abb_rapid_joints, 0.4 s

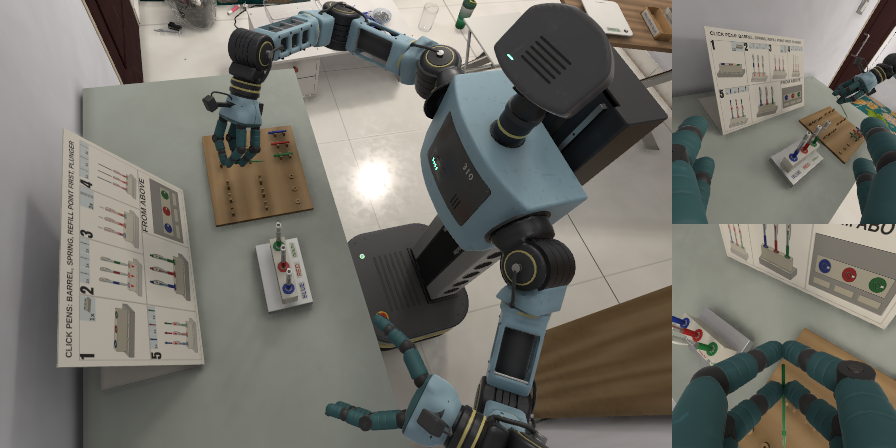R joints 76 57 -60 101 -82 71 -79, 547 -158 167, 33 56 -76, 57 -76 -31, 0, tips 18 -8 131, 19 6 131, -19 7 131, -19 -8 131. L joints 21 45 37 117 -77 93 -91, 433 321 307, 61 -73 -30, -66 -68 32, 112, tips 19 66 131, 19 -66 131, -19 -66 131, -19 66 131. Torso joints 539. Base. Camera 556 362 875, -23 -41 -88, -96 27 12
T_ROB_R: MoveAbsJ [75.6,56.7,-59.8,101.1,-82.2,70.6,-79.2], vmax, fine, tool0;
T_ROB_R: g_MoveTo 0.0;
T_ROB_R: Set_thumb [18.4,-7.6,130.7];
T_ROB_R: Set_index [18.6,5.5,130.7];
T_ROB_R: Set_middle [-18.6,7.2,131.0];
T_ROB_R: Set_ring [-18.6,-8.3,130.8];
T_ROB_L: MoveAbsJ [20.7,45.0,36.9,117.2,-77.4,93.1,-91.5], vmax, fine, tool0;
T_ROB_L: g_MoveTo 111.7;
T_ROB_L: Set_thumb [18.6,66.1,131.0];
T_ROB_L: Set_index [18.6,-66.1,131.0];
T_ROB_L: Set_middle [-18.6,-66.1,131.0];
T_ROB_L: Set_ring [-18.6,66.1,131.0];
Set_torso [539.0];
Set_base [0.0,0.0,0.0];

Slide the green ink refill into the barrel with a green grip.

T_ROB_R: MoveAbsJ [60.8,55.2,-47.8,105.6,-59.6,50.8,-117.6], vmax, fine, tool0;
T_ROB_R: g_MoveTo 0.3;
T_ROB_R: Set_thumb [18.4,-4.9,130.7];
T_ROB_R: Set_index [18.6,2.1,129.0];
T_ROB_R: Set_middle [-18.6,2.4,129.3];
T_ROB_R: Set_ring [-18.6,-4.3,129.2];
T_ROB_L: MoveAbsJ [20.8,45.1,36.8,117.1,-77.4,93.1,-91.4], vmax, fine, tool0;
